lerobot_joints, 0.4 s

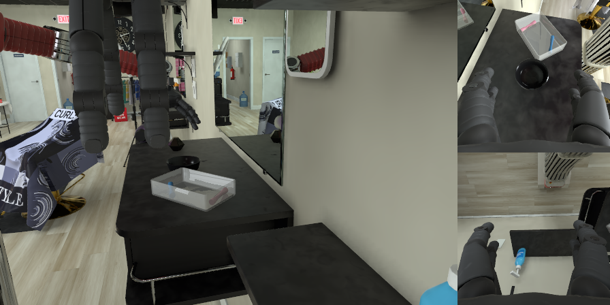R joints 118 65 -103 120 -74 95 144, 395 -305 280, 0 0 -100, 0 100 0, 126, tips 18 -74 147, 18 74 147, -18 74 147, -18 -74 147. L joints 79 73 -96 66 139 -76 -10, 484 483 116, 12 -68 -72, -98 -18 0, 126, tips 18 74 147, 18 -74 147, -18 -74 147, -18 74 147. Torso joints 713. Camera 411 -579 318, 22 94 -27, 97 -24 -2
{"right_j1.pos": 117.8, "right_j2.pos": 65.0, "right_j3.pos": -103.5, "right_j4.pos": 119.7, "right_j5.pos": -74.1, "right_j6.pos": 94.6, "right_j7.pos": 144.0, "right_grip.pos": 100, "right_thumb_x.pos": 18.4, "right_thumb_y.pos": -73.8, "right_thumb_z.pos": 146.7, "right_index_x.pos": 18.4, "right_index_y.pos": 73.6, "right_index_z.pos": 146.7, "right_middle_x.pos": -18.4, "right_middle_y.pos": 73.6, "right_middle_z.pos": 146.7, "right_ring_x.pos": -18.4, "right_ring_y.pos": -73.7, "right_ring_z.pos": 146.7, "left_j1.pos": 79.2, "left_j2.pos": 73.4, "left_j3.pos": -96.3, "left_j4.pos": 66.2, "left_j5.pos": 139.3, "left_j6.pos": -76.5, "left_j7.pos": -9.7, "left_grip.pos": 100, "left_thumb_x.pos": 18.4, "left_thumb_y.pos": 74.4, "left_thumb_z.pos": 146.6, "left_index_x.pos": 18.4, "left_index_y.pos": -74.3, "left_index_z.pos": 146.9, "left_middle_x.pos": -18.4, "left_middle_y.pos": -73.8, "left_middle_z.pos": 146.5, "left_ring_x.pos": -18.4, "left_ring_y.pos": 73.7, "left_ring_z.pos": 146.6, "t1.pos": 712.6}

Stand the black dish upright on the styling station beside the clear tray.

{"done": true}
